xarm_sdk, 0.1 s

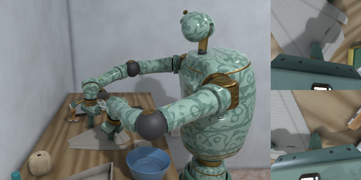R 606 -74 862, 3 -2 -100, 68 -73 4, 0. L 497 48 866, 16 -40 -90, -65 -73 21, 0. Base. Camera 426 1004 1426, -4 -94 -33, -100 4 1
right.set_servo_cartesian([606.0, -74.2, 862.2, 177.9, -0.4, 42.9])
right.set_gripper_position(0)
left.set_servo_cartesian([497.0, 48.4, 866.2, 166.9, -22.1, -36.4])
left.set_gripper_position(0)
base.move(0.0, 0.0, 0.0)

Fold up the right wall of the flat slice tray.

right.set_servo_cartesian([603.4, -70.2, 856.8, 178.1, -0.2, 42.9])
left.set_servo_cartesian([497.4, 48.4, 856.8, 166.8, -21.4, -36.4])
